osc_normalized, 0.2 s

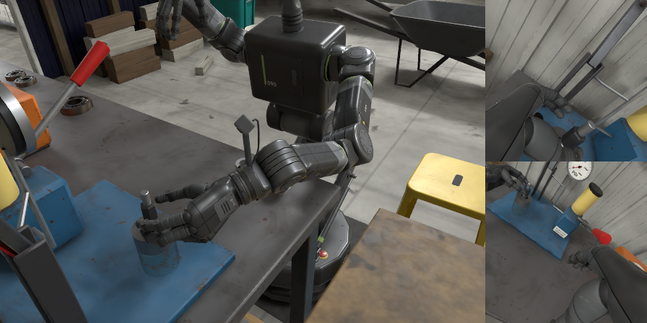R 434 -57 327, 0 0 -100, 100 0 0, 96, tips 15 -12 123, 21 106 124, 4 106 125, -13 107 122, -28 104 102. L 813 198 157, 40 -88 -26, -91 -42 4, 51, tips 15 -13 125, 24 -80 126, 6 -79 126, -10 -40 65, -22 -39 59. Camera 1073 603 566, -64 -52 -57, -60 80 -5

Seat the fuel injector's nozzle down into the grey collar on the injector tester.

[0.000, 0.000, 0.000, 0.000, 0.000, 0.000, -1.00, 0.000, 0.000, 0.000, 0.000, 0.000, 0.000, 0.000, 0.000, 0.000, 0.000, 0.000, 0.000, 0.000, 0.000, 0.000, -0.063, 0.109, 0.109, 0.000, 0.000, 0.000, -0.16, 0.000, 0.000, 0.000, 0.000, 0.000, 0.000, 0.000, 0.000, 0.000, 0.000, 0.000, 0.000, 0.000, 0.000, 0.000]
